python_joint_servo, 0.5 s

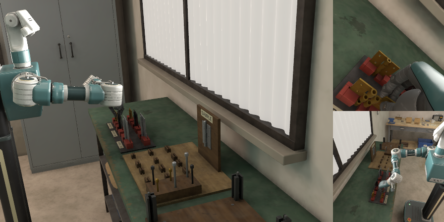R joints 80 2 -95 103 40 -94 98, 464 180 857, 5 -1 -100, 100 6 5, 0, tips 14 41 125, 24 54 125, 6 53 126, -10 43 56, -22 42 51. Torso joints 631. Base. Camera 187 -1647 1490, 28 90 -33, 95 -31 -6
arm.servo_j([1.391, 0.030, -1.660, 1.793, 0.690, -1.637, 1.707])
arm.gripper.move(0.000)
arm.move_thumb(0.014, 0.041, 0.125)
arm.move_index(0.024, 0.054, 0.125)
arm.move_middle(0.006, 0.053, 0.126)
arm.move_ring(-0.010, 0.043, 0.056)
arm.move_little(-0.022, 0.042, 0.051)
torso.move(0.631)
base.move(0.000, 0.000, 0.000)

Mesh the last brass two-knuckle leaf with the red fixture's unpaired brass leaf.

arm.servo_j([1.386, 0.027, -1.674, 1.787, 0.683, -1.625, 1.716])
arm.move_thumb(0.014, 0.055, 0.119)
arm.move_index(0.022, 0.049, 0.123)
arm.move_middle(0.006, 0.044, 0.122)
arm.move_little(-0.021, 0.041, 0.052)
